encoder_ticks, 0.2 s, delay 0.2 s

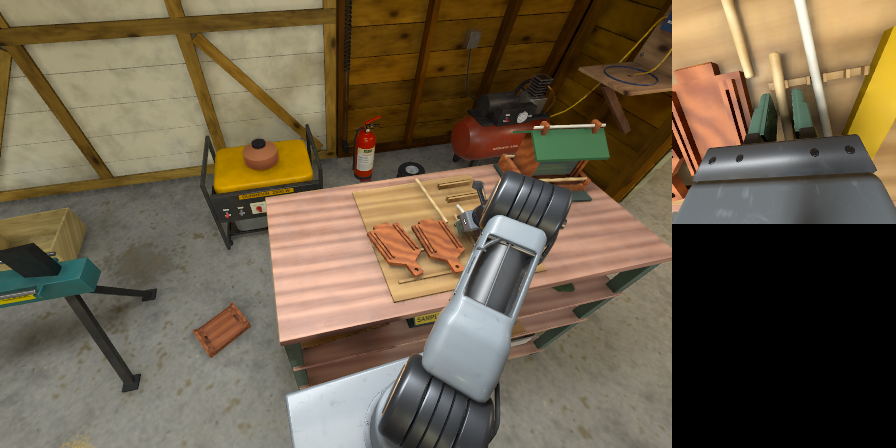R joints 48 58 78 41 30 -78, 509 -412 894, 47 -3 -88, -7 -100 0, 22. Torso joints 578. Base. Head -16 48. Camera 16 145 1604, 64 -18 -74, -27 -96 0
2598,2708,2935,2515,2390,1160,22,578,0,0,2048,1867,2595

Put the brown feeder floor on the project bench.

2598,2697,2944,2511,2390,1166,23,578,0,0,2048,1867,2594
